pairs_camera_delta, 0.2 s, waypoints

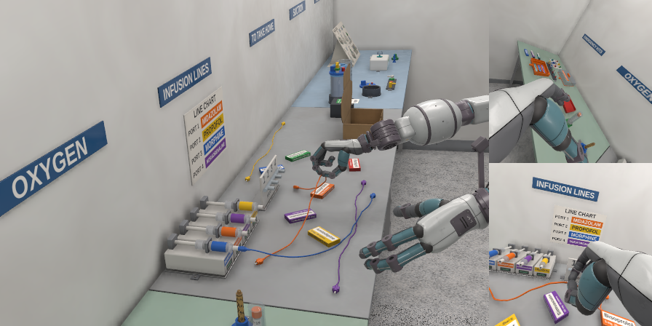R 256 41 1850, -47 87 16, -81 -50 31, 0, tips 24 48 133, 28 65 136, 9 56 79. L 265 131 1025, -64 22 74, 57 -51 65, 119, tips 21 13 152, 30 -130 154, 6 -130 154. Base. Camera 907, -7 -92 -38

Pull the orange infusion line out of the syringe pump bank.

R: position x=+32 y=+17 z=+45 rotation rx=+0.0 ry=+0.0 rz=-2.6 thumb thumb_x=+0 thumb_y=+5 thumb_z=-3 index index_x=+1 index_y=-6 index_z=-4 middle middle_x=+0 middle_y=+0 middle_z=+1 | L: position x=-1 y=+0 z=+1 rotation rx=-0.1 ry=-0.1 rz=-0.1 | base forward=+0 left=+0 turn_left=+0.0
